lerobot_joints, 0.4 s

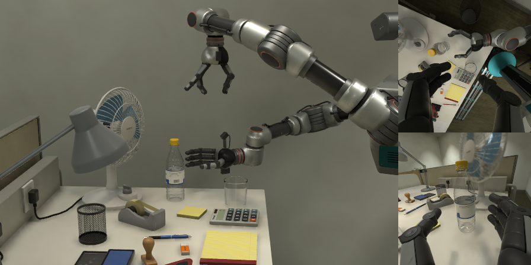R joints 70 12 -86 81 150 16 12, 718 162 122, 60 80 0, 80 -60 0, 92, tips 0 -56 145, 23 54 147, 0 54 147, -23 54 147. L joints 127 11 -127 44 -47 99 -118, 657 144 384, 1 2 -100, -78 -62 -2, 53, tips 0 36 145, 23 -34 147, 0 -34 147, -23 -101 131. Torso joints 569. Base. Camera -126 1886 670, 42 -88 -22, -90 -43 -1
{"right_j1.pos": 70.4, "right_j2.pos": 12.5, "right_j3.pos": -86.1, "right_j4.pos": 81.3, "right_j5.pos": 149.5, "right_j6.pos": 16.2, "right_j7.pos": 12.1, "right_grip.pos": 73, "right_thumb_x.pos": 0.0, "right_thumb_y.pos": -55.7, "right_thumb_z.pos": 144.6, "right_index_x.pos": 23.0, "right_index_y.pos": 53.8, "right_index_z.pos": 146.6, "right_middle_x.pos": 0.0, "right_middle_y.pos": 53.8, "right_middle_z.pos": 146.6, "right_ring_x.pos": -23.0, "right_ring_y.pos": 54.0, "right_ring_z.pos": 146.6, "left_j1.pos": 126.9, "left_j2.pos": 11.5, "left_j3.pos": -126.7, "left_j4.pos": 43.9, "left_j5.pos": -47.4, "left_j6.pos": 99.2, "left_j7.pos": -117.5, "left_grip.pos": 42, "left_thumb_x.pos": 0.0, "left_thumb_y.pos": 36.2, "left_thumb_z.pos": 145.0, "left_index_x.pos": 23.0, "left_index_y.pos": -34.1, "left_index_z.pos": 146.7, "left_middle_x.pos": 0.0, "left_middle_y.pos": -34.1, "left_middle_z.pos": 146.7, "left_ring_x.pos": -23.0, "left_ring_y.pos": -100.9, "left_ring_z.pos": 130.7, "t1.pos": 569.1, "forward.pos": 0.0, "left.pos": 0.0, "turn_left.pos": 0.0}

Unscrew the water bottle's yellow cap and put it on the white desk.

{"right_j1.pos": 68.6, "right_j2.pos": 3.5, "right_j3.pos": -82.4, "right_j4.pos": 67.5, "right_j5.pos": 143.7, "right_j6.pos": 10.7, "right_j7.pos": 14.6, "right_grip.pos": 62, "right_thumb_x.pos": 0.0, "right_thumb_y.pos": -49.7, "right_thumb_z.pos": 144.6, "right_index_x.pos": 23.0, "right_index_y.pos": 45.9, "right_index_z.pos": 146.5, "right_middle_x.pos": 0.0, "right_middle_y.pos": 45.9, "right_middle_z.pos": 146.5, "right_ring_x.pos": -23.0, "right_ring_y.pos": 46.1, "right_ring_z.pos": 146.5, "left_j1.pos": 126.9, "left_j2.pos": 11.5, "left_j3.pos": -126.7, "left_j4.pos": 43.9, "left_j5.pos": -47.4, "left_j6.pos": 99.2, "left_j7.pos": -117.5, "left_grip.pos": 41, "left_thumb_x.pos": 0.0, "left_thumb_y.pos": 36.2, "left_thumb_z.pos": 145.1, "left_index_x.pos": 23.0, "left_index_y.pos": -34.3, "left_index_z.pos": 146.4, "left_middle_x.pos": 0.0, "left_middle_y.pos": -34.3, "left_middle_z.pos": 146.4, "left_ring_x.pos": -23.0, "left_ring_y.pos": -103.2, "left_ring_z.pos": 128.5, "t1.pos": 569.0, "forward.pos": -0.1, "left.pos": 0.2, "turn_left.pos": 0.0}
